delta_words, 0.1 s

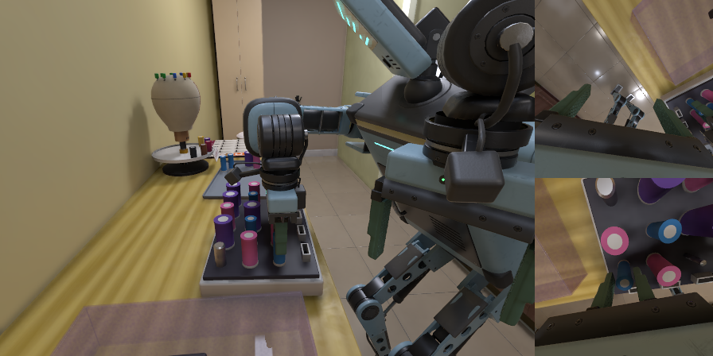R 17 312 439, 0 100 0, -5 0 100, 33. L 164 195 217, 0 100 0, -69 0 73, 110. Base. Camera 414, -1 38 93, 100 2 0

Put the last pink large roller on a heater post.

R up 1 tipaway 0 open 6 L right 0 B500500500
